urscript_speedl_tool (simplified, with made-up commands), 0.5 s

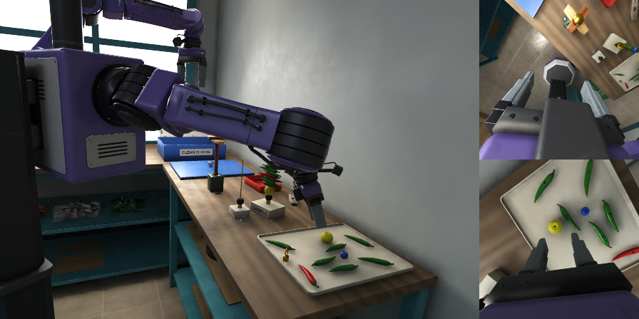R 248 345 775, 37 93 0, 2 0 -100, 46. L -182 -18 1118, 0 100 0, 81 0 -58, 94. Base. Camera 426, 1 23 97, 100 -6 0

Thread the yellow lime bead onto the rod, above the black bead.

right: speedl(in_tool([0.015, -0.007, 0.020, 0.00, 0.00, 0.00]), a=5)
right: rq_move(129)
left: speedl(in_tool([0.000, 0.000, 0.000, 0.00, 0.00, 0.00]), a=5)
left: rq_move(0)
set_base([0.000, 0.000, 0.000])
